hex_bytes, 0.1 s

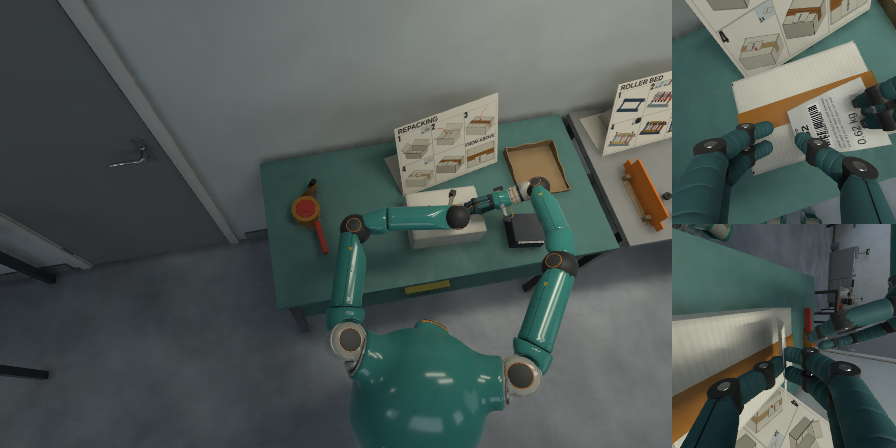R 414 1406 638, -85 52 -11, -51 -86 -7, 0, tips 0 -6 145, 12 6 144, -12 6 144. L 315 1394 621, -1 90 44, 97 12 -22, 22, tips 0 20 145, 12 -19 147, -12 -19 147. Base. Camera 1595, -3 92 39, 100 3 0

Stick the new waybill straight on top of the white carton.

80B7938448557FF7E9FFF8008008008008008008008008007E783E88E7FF808807D2C800800800800800800800800800800800800
